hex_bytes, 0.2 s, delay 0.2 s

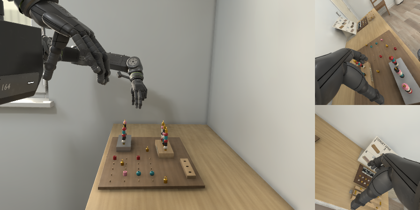R -137 38 418, 0 100 0, 100 0 -9, 81, tips 13 -10 103, 18 89 104, 3 90 105, -11 90 102, -24 88 86. L -92 220 1096, -2 100 -7, -33 5 94, 81, tips 12 10 103, 20 -89 104, 5 -89 105, -9 -33 56, -18 -33 50. Base. Camera 416, 1 20 98, 100 -3 0

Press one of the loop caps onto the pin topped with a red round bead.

80080080080080080000080080080080080080080080080080080080080080080079364D7AA7BA7BC860000800800800800800800800800800800800800800800800800800800
